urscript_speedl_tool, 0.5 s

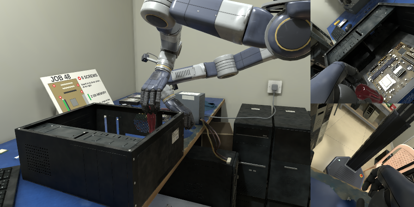R 111 360 996, 0 100 0, 83 0 -56, 8, tips 18 31 106, 18 64 108, 6 44 74, -10 41 66, -21 39 60. L -18 227 854, 1 100 7, 57 -6 82, 24, tips 16 -28 124, 22 -67 125, 4 -66 124, -13 -62 121, -28 -64 109. Base. Camera 411, 0 24 97, 100 2 0

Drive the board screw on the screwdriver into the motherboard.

speedl(in_tool([0.000, 0.000, 0.000, 0.00, 0.00, 0.00]), a=5) # right
rq_move(232) # right
set_thumb([0.000, 0.000, 0.000]) # right
set_index([0.000, 0.000, 0.000]) # right
set_middle([0.000, 0.000, 0.000]) # right
set_ring([0.000, 0.000, 0.000]) # right
set_little([0.000, 0.000, 0.000]) # right
speedl(in_tool([-0.002, 0.000, 0.001, -0.02, -0.01, 0.93]), a=5) # left
rq_move(232) # left
set_thumb([0.000, 0.000, 0.000]) # left
set_index([0.000, 0.000, 0.000]) # left
set_middle([0.000, 0.000, 0.000]) # left
set_ring([0.000, 0.000, 0.000]) # left
set_little([0.000, 0.000, 0.000]) # left
set_base([0.000, 0.000, 0.000])
